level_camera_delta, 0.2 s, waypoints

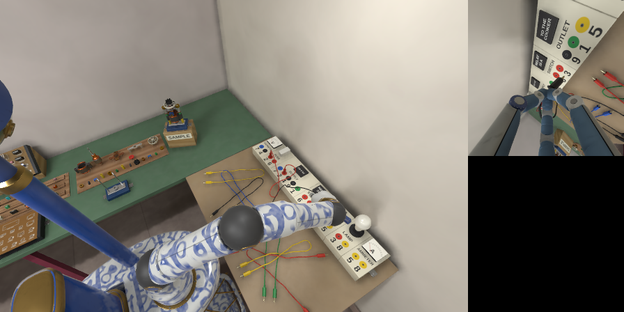R 254 859 470, 12 78 61, -92 32 -22, 0, tips 0 -4 148, 5 5 148, -6 7 148. Base. Camera 1052, -8 76 64, 99 10 0

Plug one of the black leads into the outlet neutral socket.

R518543507500500499500t500511494i487491491m512490492 B500500500
